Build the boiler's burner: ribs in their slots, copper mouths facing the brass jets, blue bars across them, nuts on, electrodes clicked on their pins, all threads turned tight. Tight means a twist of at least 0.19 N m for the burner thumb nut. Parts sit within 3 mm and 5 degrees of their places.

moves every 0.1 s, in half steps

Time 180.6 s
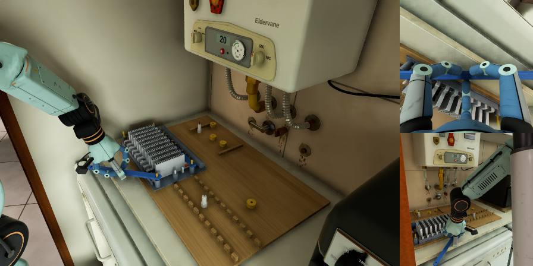C532 R440638418531595510443510581022t500482632i514507632m480511631e410524346

Ri510506501m497502501
hold
Ri501501500
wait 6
R498496500
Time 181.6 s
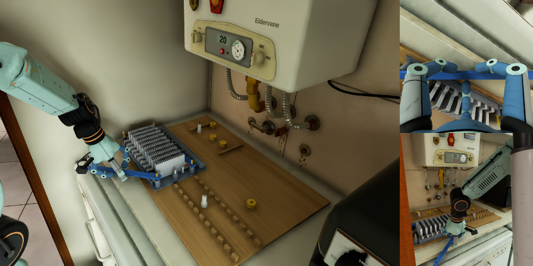C532 R440638418531595510443510581037t500473633i523513633m477513633e410523346

R494492501
R483488504
R469488509500498502500t500501500i499499500m501499500
R452494520
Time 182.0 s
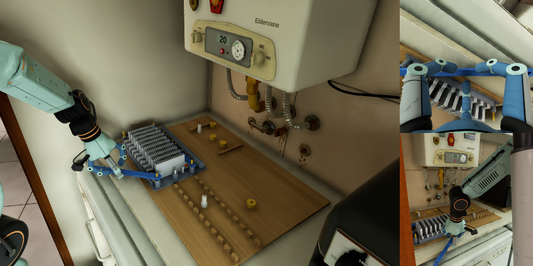C532 R436636419530595510442509581037t500473633i523513633m477513633e410523345

R436502528500498502500
R424512535500496502500
R419520538501496502500
R428524536
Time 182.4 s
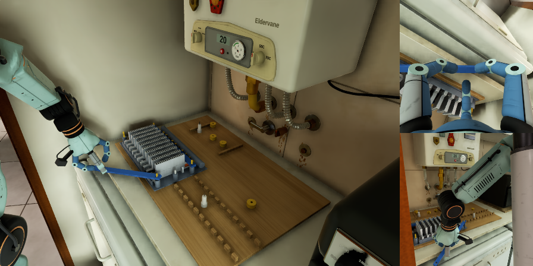C532 R421638426529595511441509580035t500474633i522513632m478512632e411524352

R442522527501500502500
R460516519
R477510511502500500500
hold
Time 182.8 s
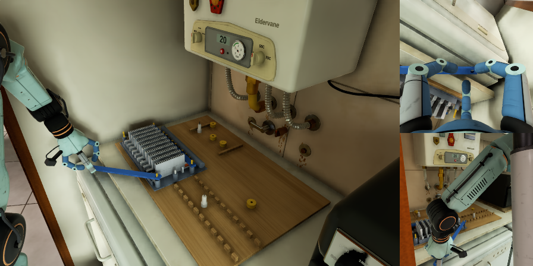C532 R411641431529595512441508580035t500474633i522513632m478512632e410526360

hold
R500500500
hold
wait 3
R501504502500502500500
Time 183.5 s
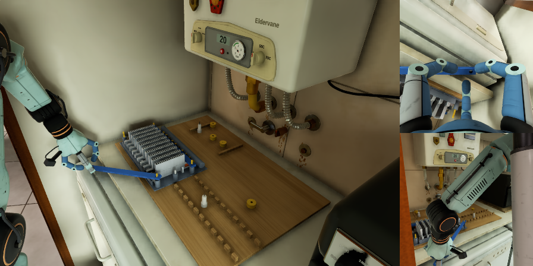C532 R411642431529595512441508580035t500474633i522513632m478512632e410526360

R505510503
R507518506502502499500
R507522506
R505518503
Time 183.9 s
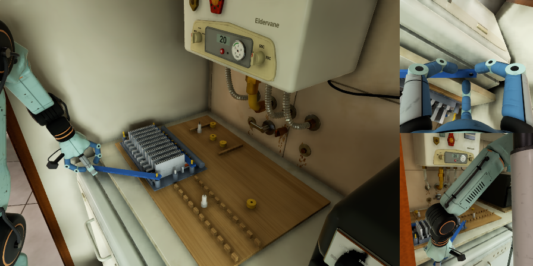C532 R412645432529595513442507581035t500474633i522513632m478512632e410526363

R503510503
R502506500
R500502500
hold
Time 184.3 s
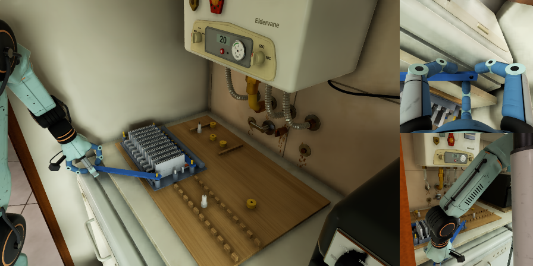C532 R413646433529595513442507581035t500474633i522513632m478512632e410527364

Rt500505500i496498500m504498500
hold
Ri496498500m504498500
Rt500503500i496498500m504498500
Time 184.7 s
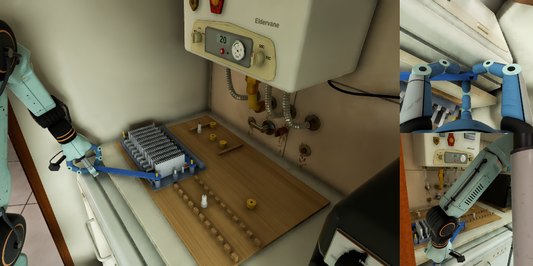C532 R413646433529595513442507581026t500479633i518510633m482511633e410527364

Rt500503500i496498500m504498500
Rt500503500i496498500m502499500
Rt500498500i495497500m499500500
hold
Ri495497499m500500499
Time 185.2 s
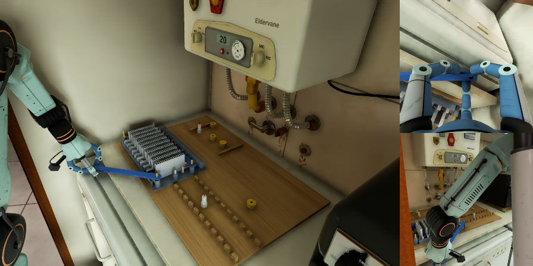C532 R413646433529595513442507581023t500479633i514507633m482510633e410527364

Rt500502499i498500498m502499499
Rt500504498i496499496m505497497
Rt500506497i494497495m508496496
Ri493497495m508496495
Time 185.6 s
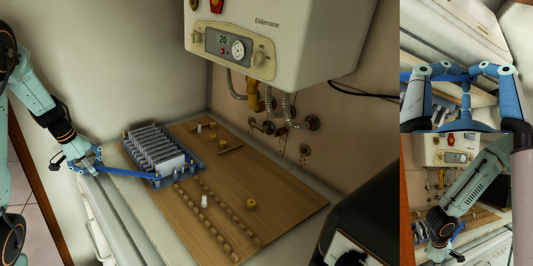C532 R413646433529595513442507581019t500482631i513506631m483510632e410527364

hold
Rt500503499i494499497
hold
hold
R500494502500502502500
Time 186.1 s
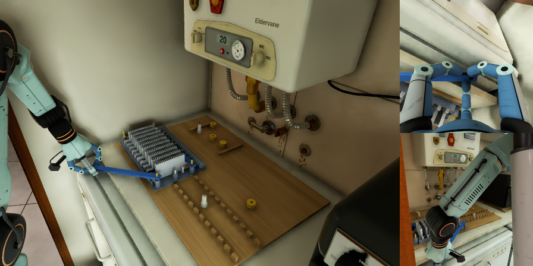C532 R413646433529595513442507581016t500484631i511504630m483510632e410527364

R501488504497502505500
R501480506495504513500
R502474509493506519500
R505466514493508523500
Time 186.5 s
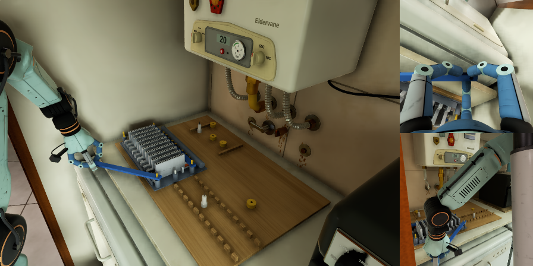C532 R413642434519598508444504583016t500484631i511504630m483510632e410526362

R508462518493510523500
R514462526497512522500
R520466529500516518500m507495496
R525470535500518516500
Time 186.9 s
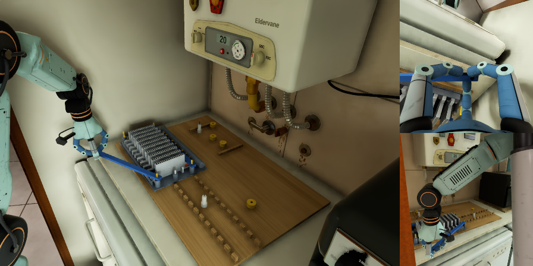C532 R415634440505600505453498588015t500485630i511504630m483511632e412527362

R528472539501520515500
R532474540501522513500
R534476539502522511500
R534480537502522509500
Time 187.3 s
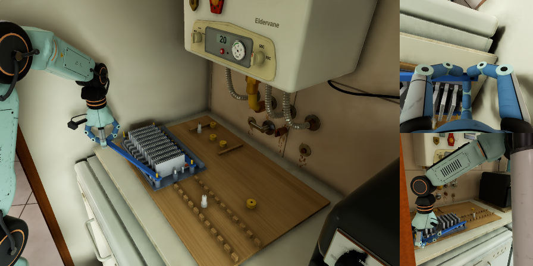C532 R421628448496600505468494594015t500485630i511504630m483511632e413528367

R535484535503522507500
R539488536503524505500
R541490536503524503500
R538492532504520501500
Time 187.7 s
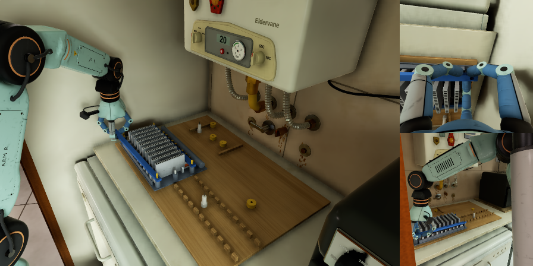C532 R429625456494599508484491598015t500484630i511503630m483510632e416531372

R531496524502518500500
R521498515502512500500
R514500510502506500500
R507500506500504500500
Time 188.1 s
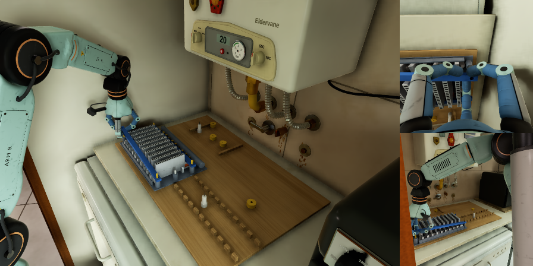C532 R433625459493599510492490599015t500484630i511503630m483510632e417532375

hold
hold
hold
hold
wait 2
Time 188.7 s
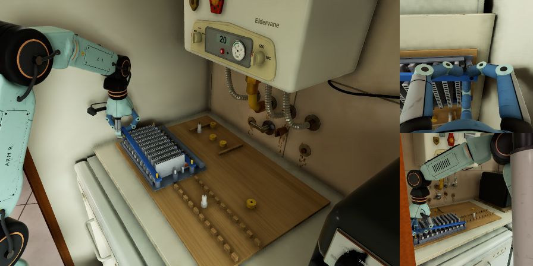C532 R433625460494599509493490599015t500484630i511503630m483510632e417532375

R500506502502500492500
R499512504503502488500
R498510501500502492500
R500508502499500496500
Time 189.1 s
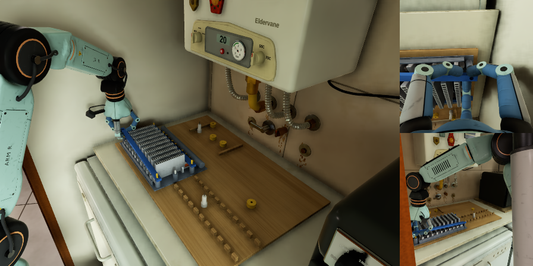C532 R433627460500600510493490599015t500484630i511503630m483510632e417532375

R500506500499500498500
R500506500
R500506500498500500500
R500506500496500499500
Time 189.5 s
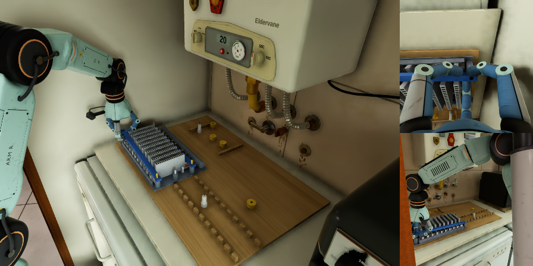C532 R433629460501600508493492599015t500484630i511503630m483510632e417533376

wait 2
R500500500
hold
R500502500
R500508500499500498500
